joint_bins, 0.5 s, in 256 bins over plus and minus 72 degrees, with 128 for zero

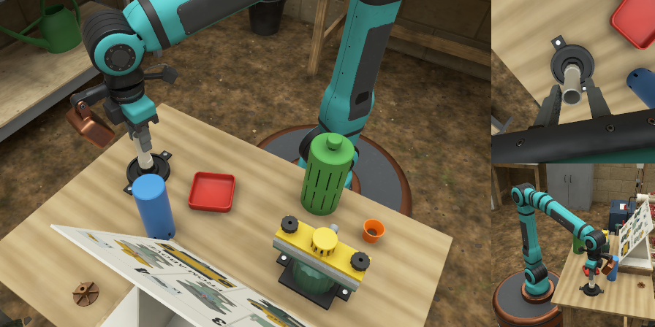R joints 35 -7 110 0 77 -16, 486 -294 108, 0 0 -100, 32 95 0, 35. Camera 879 164 695, -57 -31 -76, -49 87 1

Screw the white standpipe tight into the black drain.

128 128 128 127 128 24 80
